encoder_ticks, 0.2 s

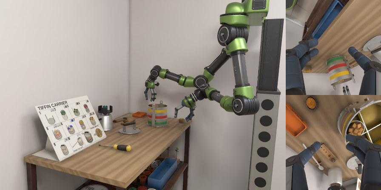R joints -8 32 75 -24 -76 -142, 709 -171 1007, 0 2 -100, -86 51 1, 55, tips 0 -37 146, 12 35 146, -12 36 147. L joints -46 -26 127 -53 -75 -91, 375 82 949, 40 -12 -91, 78 57 27, 66, tips 0 42 146, 12 -41 147, -12 -40 147. Torso joints 719. Base. Camera -31 1650 1342, 40 -90 -15, -91 -40 2
1955,2417,2904,1780,1188,436,55,0,-37,146,12,35,146,-12,36,147,1526,1753,3489,1445,1195,1011,66,0,42,146,12,-41,147,-12,-40,147,719,0,0,2048

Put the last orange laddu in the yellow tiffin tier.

2016,2454,2792,1817,1296,330,56,0,-37,146,12,36,146,-12,36,147,1571,1877,3435,1568,1205,805,66,0,42,146,12,-41,147,-12,-41,147,719,0,0,2048
